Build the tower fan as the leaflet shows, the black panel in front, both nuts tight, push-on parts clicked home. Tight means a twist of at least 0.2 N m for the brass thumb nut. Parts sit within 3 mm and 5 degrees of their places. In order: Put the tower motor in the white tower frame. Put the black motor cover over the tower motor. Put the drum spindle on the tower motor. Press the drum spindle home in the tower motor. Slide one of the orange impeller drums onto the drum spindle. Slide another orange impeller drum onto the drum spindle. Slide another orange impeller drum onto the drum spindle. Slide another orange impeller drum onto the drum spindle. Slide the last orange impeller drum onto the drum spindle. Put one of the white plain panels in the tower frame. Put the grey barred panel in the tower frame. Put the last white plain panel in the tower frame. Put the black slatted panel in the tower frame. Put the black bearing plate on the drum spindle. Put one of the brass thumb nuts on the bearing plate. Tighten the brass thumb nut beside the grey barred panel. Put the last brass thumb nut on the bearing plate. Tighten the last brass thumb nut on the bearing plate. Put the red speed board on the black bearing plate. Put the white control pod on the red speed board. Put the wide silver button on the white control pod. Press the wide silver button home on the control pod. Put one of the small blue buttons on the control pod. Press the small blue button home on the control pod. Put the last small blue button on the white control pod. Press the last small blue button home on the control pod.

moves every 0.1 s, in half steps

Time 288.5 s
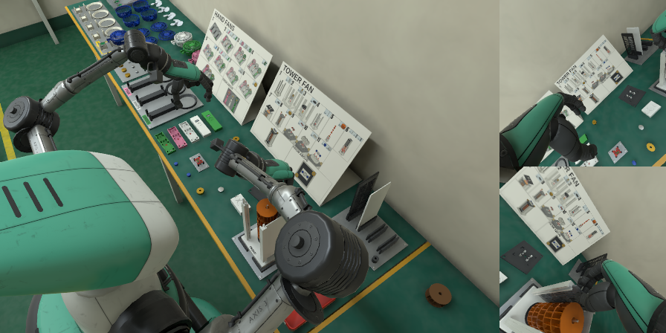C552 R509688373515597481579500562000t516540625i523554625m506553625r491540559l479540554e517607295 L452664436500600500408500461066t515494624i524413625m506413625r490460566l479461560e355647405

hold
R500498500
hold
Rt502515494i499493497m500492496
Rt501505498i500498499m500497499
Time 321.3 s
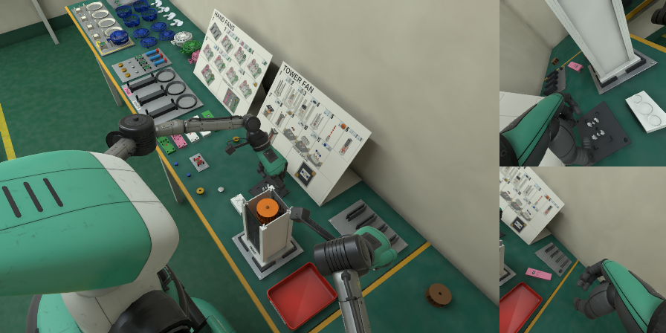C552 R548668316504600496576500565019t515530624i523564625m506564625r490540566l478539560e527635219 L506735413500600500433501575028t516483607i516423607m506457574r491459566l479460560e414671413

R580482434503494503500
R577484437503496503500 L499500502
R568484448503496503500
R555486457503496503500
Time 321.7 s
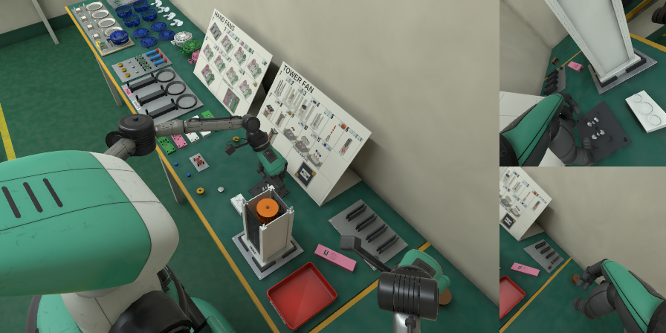C552 R564664303501600499574500568019t515530624i523564625m506564625r490540566l478539560e522645211 L506735413501600500433500574028t516483607i516423607m506457574r491459566l479460560e414671413

R539490470
R522496480500498500500
R511498491
R503498497500500500500
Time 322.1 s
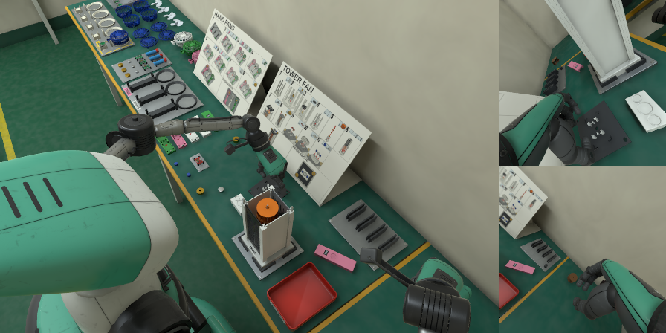C552 R568664299500600500573500569019t515530624i523564625m506564625r490540566l478539560e521647210 L506735413501600500433500574028t516483607i516423607m506457574r491459566l479460560e414671413

R500498500
hold
L498504499
L495522496
L491542492500498503500e498510499
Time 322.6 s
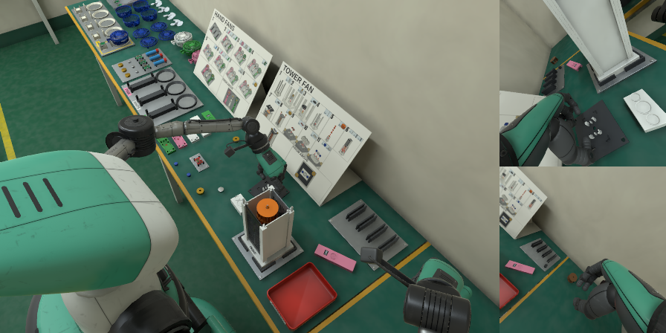C552 R569664299500600500573500568019t515530624i523564625m506564625r490540566l478539560e521647210 L505738413500600500433500574028t516483607i516423607m506457574r491459566l479460560e413672412

L492546494e500510497
L497538497
L498520499
hold
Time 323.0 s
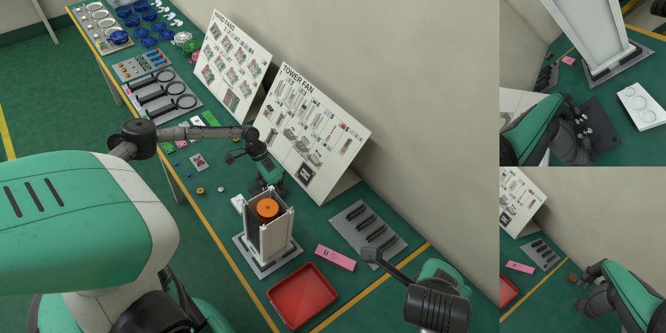C552 R569663299500600500573500568019t515530624i523564625m506564625r490540566l478539560e521647210 L504745412499600500433500574028t516483607i516423607m506457574r491459566l479460560e414674412

hold
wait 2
L500502500
L500508500
L500510500
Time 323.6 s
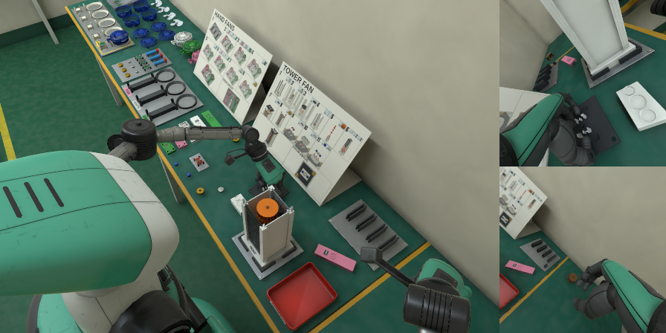C552 R568663299500600500573500568019t515530624i523564625m506564625r490540566l478539560e521647210 L504746412499600500432500574028t516483607i516423607m506457574r491459566l479460560e414675412

L500510500
L502510501
L500500500
hold
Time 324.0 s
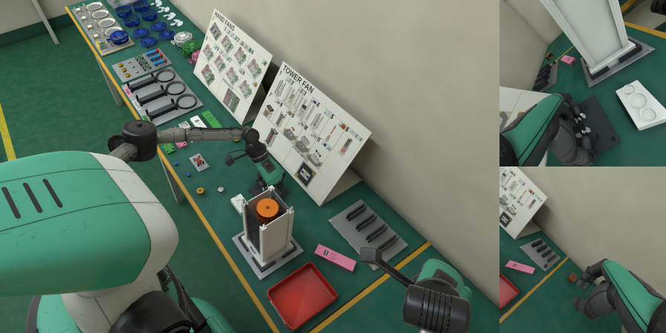C552 R568663299500600500573500568019t515530624i523564625m506564625r490540566l478539560e521647210 L504747412499600500433500574028t516483606i516423607m506457574r491459566l479460560e414675411

hold
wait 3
Lt500499500i500501501
L499500502500498497500t500495500i500505501
Lt501495500
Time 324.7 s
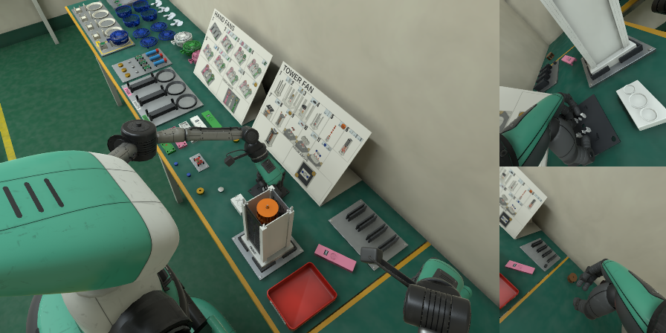C552 R569664299500600500573500568019t515530624i523564625m506564625r490540566l478539560e521647210 L504747412501600500432501573024t516480607i516426608m506457574r491459566l479460560e414675411

L497500500500500500500t501496500i501505500
Li501505500
Lt500499500i501505500
Lt500499500i500502500
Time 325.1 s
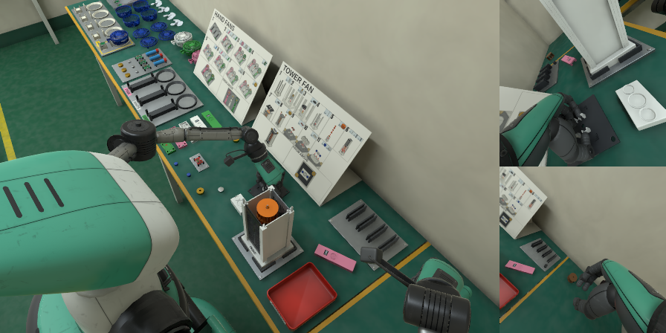C552 R569664299500600500573500568019t515530624i523564625m506564625r490540566l478539560e521647210 L504747412500600500432500573018t517477607i517432608m506457574r491459566l479460560e413675411

L500500500t500497500i499499500
Lt501496500
Lt500500499i500501500
Lt500498499i500504499m500500499l500500499
Lt500496498i501507498m500500497r499500497l500500497
Lt500493498i501507497
Lt501493498m500500497r500500497l501500497
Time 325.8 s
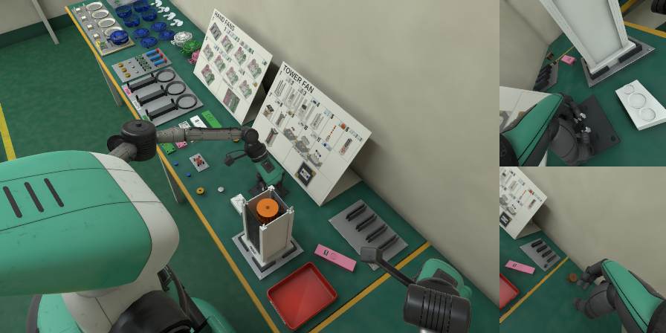C552 R569663299500600500573500568019t515530624i523564625m506564625r490540566l478539560e521647210 L504747412500600500432500573016t517475606i517433607m506457572r490459563l478460557e414675411

Lt501492498i501507498m500500497r500500497
Lt501493498m500500497l501499498
Lm500500497r500500497l500500498
hold
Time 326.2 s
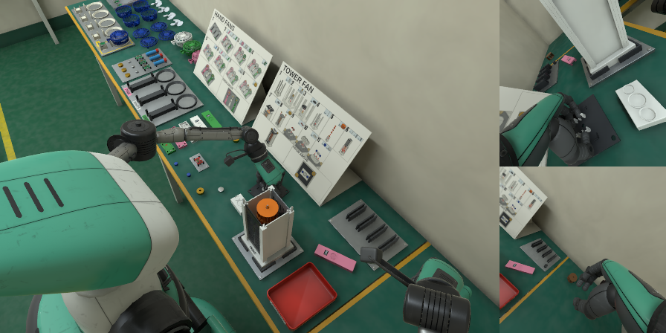C552 R568663299500600500573500568019t515530624i523564625m506564625r490540566l478539560e521647210 L504747412500600500432500574015t517475607i517433608m506457568r490460560l479460554e414675411

Li501507497m500500497r500499497l500500498
L500498500
L500482500m500500497r500499498l500499498
L499460502
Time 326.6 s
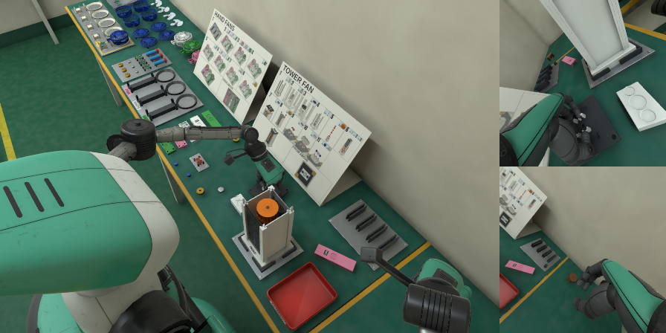C552 R569664299500600500573500568019t515530624i523564625m506564625r490540566l478539560e521647210 L504744412500600500432500574015t518475607i517433608m507457564r490459557l478459552e413675412

L499438502
L500422500m500499499r499499499l500499499
L505410494500502500500
L511400491e504458511
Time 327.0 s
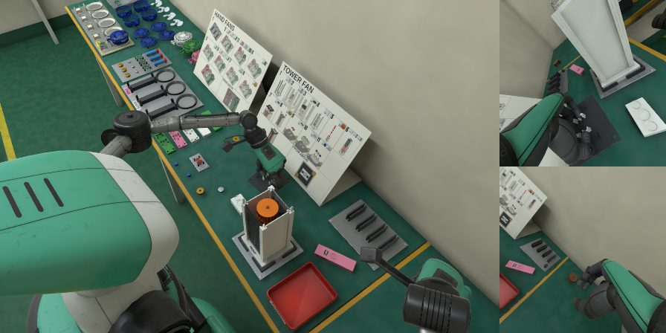C552 R568663299500600500573500568019t515530624i523564625m506564625r490540566l478539560e521647210 L505727411501600500433500574016t518475607i517433608m506456563r490458556l478458551e411669414

L516396485499504502500e509454508
L517392483e516456506
L520392480500504500500e520460501
L520392480500504500500e527460499
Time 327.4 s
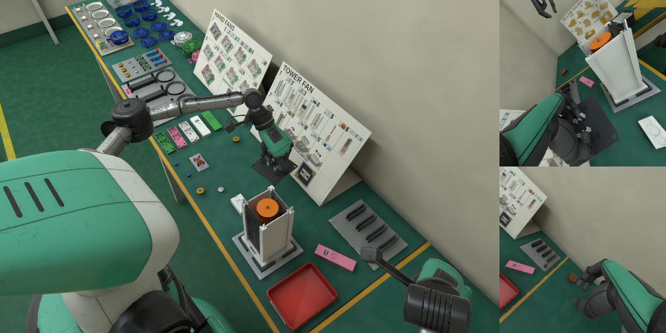C552 R569663299500600500573500568019t515530624i523564625m506564625r490540566l478539560e521647210 L509704408500600500435500576016t518475607i517433608m506456563r489458556l478458551e413660415

L520392480499504502500e529458496
L520394480499504502500e529458493
L521392478500506500500e535454490
L519394477500506500500e534454487
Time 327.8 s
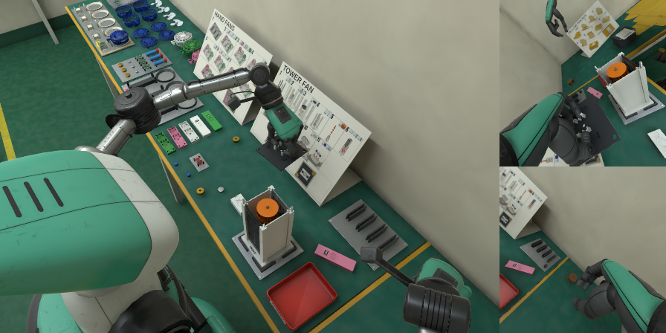C552 R569663299500600500573500568019t515530624i523564625m506564625r490540566l478539560e521647210 L513681404500600500438500578016t518475607i517433608m506456563r489458556l478458551e420650414

L511400462500506500500e526458488
L503414444500506500500e518466491
L488446422500506500500e498480499
L474484407500506500500e481496507
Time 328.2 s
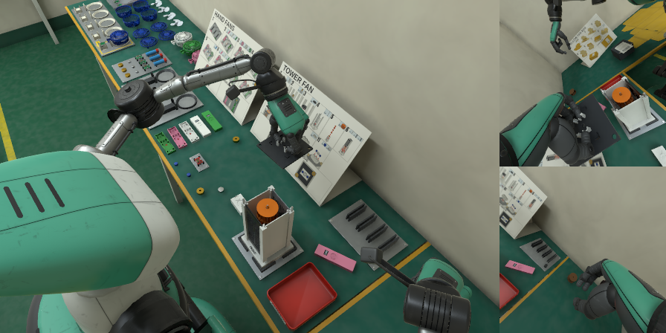C552 R569663299500600500573500568019t515530624i523564625m506564625r490540566l478539560e521647210 L513666390500600500441500581016t518475607i517433608m506456563r489458556l478458551e423643412

L465514405500504500500e472508511
L461538407499504502500e472518511
L460544408500504500500e477518509
L460548414500504500500e481518507
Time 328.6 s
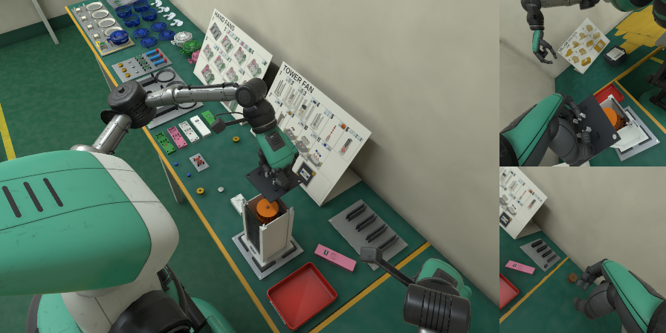C552 R568664299500600500573500568019t515530624i523564625m506564625r490540566l478539560e521647210 L505674370500600501444499583016t518475607i517433608m506456563r489458556l478458551e418646415

L471546436e485518505
L482540459497502500500e489516504
L493524481
L497508495
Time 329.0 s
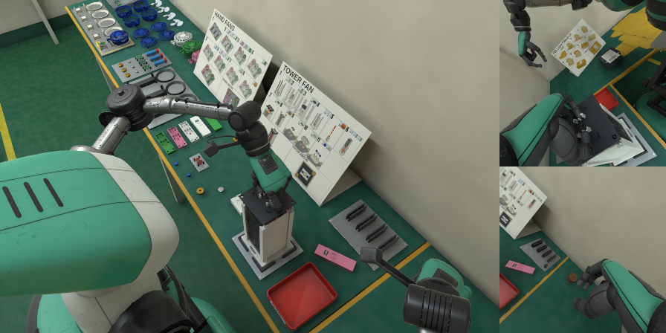C552 R568663299500600500573500568019t515530624i523564625m506564625r490540566l478539560e521647210 L501680362500600500445500583016t518475607i517433608m506456563r489458556l478458551e416649415

hold
hold
hold
L502512504503502503500t499493497m500499500r500499500
L503522505505506507500
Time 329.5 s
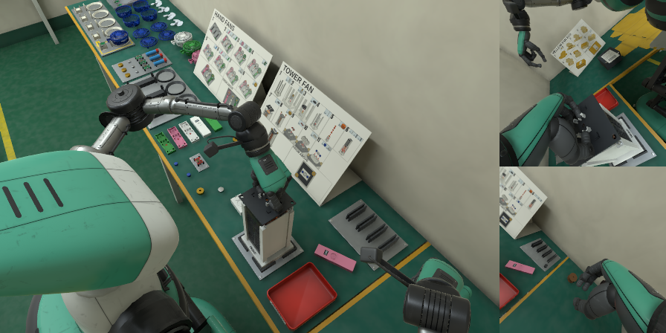C552 R568663299500600500573500568019t515530624i523564625m506564625r490540566l478539560e521647210 L501681362499600501445499584016t518475607i517433608m506456563r490458556l478458551e416649415

L503516503505504507500
L502504501
hold
hold
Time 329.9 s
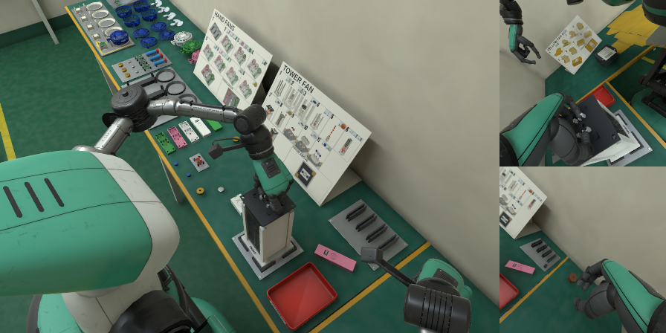C552 R569664299500600500573500568019t515530624i523564625m506564625r490540566l478539560e521647210 L502684363496600503447496584016t518475607i517433608m506455563r490457556l478458551e418649415

hold
hold
L500500500
L499504502498502499500
L499508502
